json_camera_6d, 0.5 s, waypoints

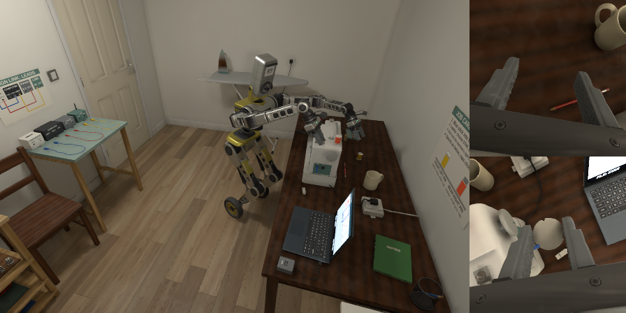R 452 -80 1361, 51 84 21, -53 49 -69, 32. L 831 -130 1728, 43 90 -1, -71 33 -62, 62. Base. Camera 1090, -3 -82 -57
{"right": {"position": [0.452, -0.080, 1.361], "rotation": [0.681, -0.242, -0.691, -0.529, 0.491, -0.692], "gripper": 0.032}, "left": {"position": [0.831, -0.130, 1.728], "rotation": [0.557, -0.276, -0.783, -0.709, 0.333, -0.622], "gripper": 0.062}, "base": [0.000, 0.000, 0.000]}

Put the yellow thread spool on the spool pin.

{"right": {"position": [0.452, -0.080, 1.361], "rotation": [0.681, -0.242, -0.691, -0.529, 0.490, -0.693], "gripper": 0.000}, "left": {"position": [0.867, -0.034, 1.838], "rotation": [0.600, -0.183, -0.779, -0.661, 0.434, -0.612], "gripper": 0.062}, "base": [0.000, 0.000, 0.000]}
